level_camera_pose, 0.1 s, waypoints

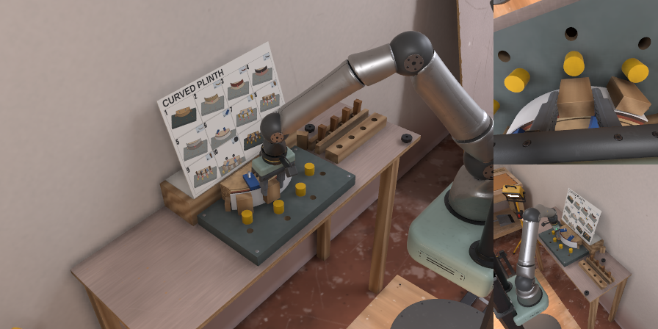R -3 1004 1143, -8 99 12, -84 0 -55, 43. Base. Camera 1958, -5 63 78, 100 7 0
R499751536492599512416500445043 B500500500

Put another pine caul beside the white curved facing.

R499756536492599512417500444033 B500501500
